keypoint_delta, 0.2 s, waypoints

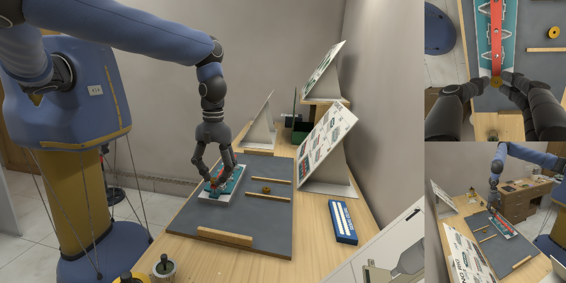R 0 329 664, 0 100 0, 92 1 -38, 18, tips 0 -22 177, 15 19 177, -15 19 178. Base. Camera 428, 0 31 95, 100 2 0

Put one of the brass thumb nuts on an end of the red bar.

R500499499492500488509500513t500497500i500503500m500503500 B500500500
